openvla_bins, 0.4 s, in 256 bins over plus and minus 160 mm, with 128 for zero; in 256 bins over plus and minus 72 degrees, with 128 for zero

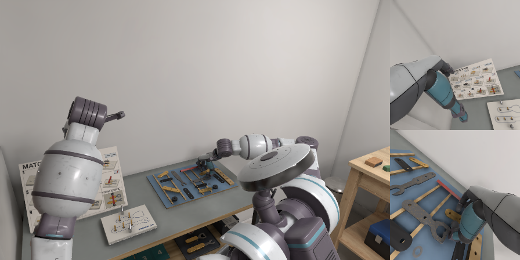R 59 263 1593, -5 91 42, -63 -35 69, 18, tips 24 32 133, 26 85 135, 9 54 93. L -381 70 895, -14 79 60, 70 51 -51, 119, tips 22 14 152, 30 -130 154, 6 -130 154. Base. Camera 884, 3 -92 -40

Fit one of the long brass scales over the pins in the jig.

128 128 128 128 128 128 32 128 130 129 128 126 128 128 128 128 128 128 128 128 128 128 255 128 128 128 128 128 128 128 128 128 128 128 128
